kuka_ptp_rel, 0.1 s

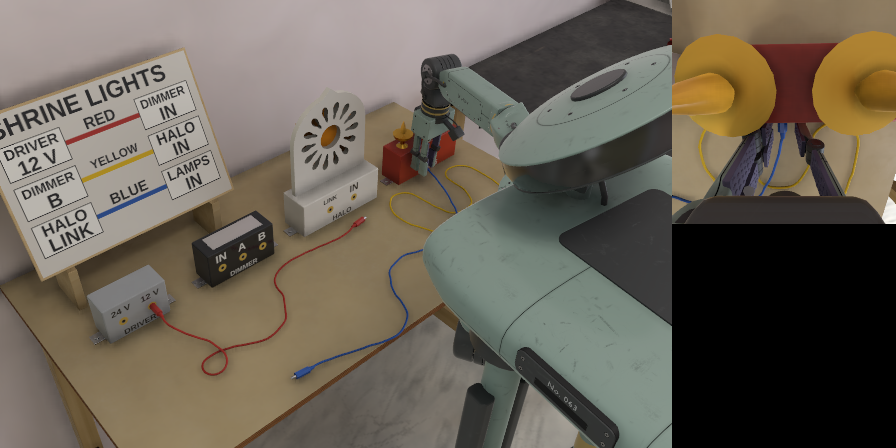R joints 56 102 -105 49 -69 83 164, 821 -363 53, 8 1 -100, 11 -99 0, 28. Torso joints 618. Base. Camera -247 599 1040, 64 -43 -64, -55 -83 0

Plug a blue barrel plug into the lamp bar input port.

GRIP(28.2)
